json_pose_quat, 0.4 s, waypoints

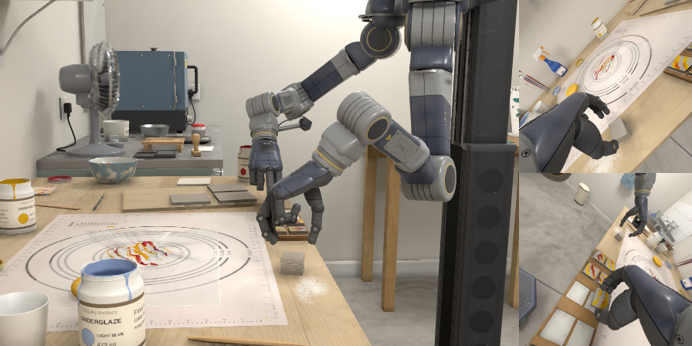R 396 82 912, 0 0 -100, -2 100 0, 33, tips 15 23 124, 24 71 125, 6 71 125, -10 43 56, -22 42 50. L 384 430 926, 0 0 -100, -98 19 0, 50, tips 15 -14 125, 24 -79 125, 6 -79 126, -10 -40 66, -22 -39 59. Base. Camera 486 1407 1206, -5 -98 -17, -100 5 0
{"right": {"position": [0.396, 0.082, 0.912], "rotation": [0.001, -0.008, 1.000, 0.000], "gripper": 0.033, "thumb": [0.015, 0.023, 0.124], "index": [0.024, 0.071, 0.125], "middle": [0.006, 0.071, 0.125], "ring": [-0.010, 0.043, 0.056], "little": [-0.022, 0.042, 0.050]}, "left": {"position": [0.384, 0.430, 0.926], "rotation": [0.001, -0.637, 0.771, 0.000], "gripper": 0.050, "thumb": [0.015, -0.014, 0.125], "index": [0.024, -0.079, 0.125], "middle": [0.006, -0.079, 0.126], "ring": [-0.010, -0.040, 0.066], "little": [-0.022, -0.039, 0.059]}, "base": [0.000, 0.000, 0.000]}

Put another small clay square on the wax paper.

{"right": {"position": [0.395, 0.083, 0.911], "rotation": [-0.002, -0.007, 1.000, -0.001], "gripper": 0.018, "thumb": [0.016, 0.037, 0.121], "index": [0.023, 0.063, 0.124], "middle": [0.006, 0.065, 0.123], "ring": [-0.010, 0.043, 0.055], "little": [-0.021, 0.042, 0.050]}, "left": {"position": [0.383, 0.428, 0.927], "rotation": [-0.001, -0.637, 0.771, -0.003], "gripper": 0.051, "thumb": [0.014, -0.014, 0.125], "middle": [0.006, -0.080, 0.126], "little": [-0.021, -0.039, 0.059]}}
